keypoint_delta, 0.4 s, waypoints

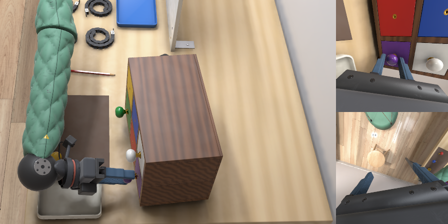R -582 822 759, 0 100 0, 79 0 61, 110. L 19 1150 664, 94 31 16, 34 -92 -20, 36. Camera 1222, 8 80 60, 99 -10 0

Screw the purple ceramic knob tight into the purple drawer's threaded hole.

R500500500500500500500500500 L500500499491511533510486469
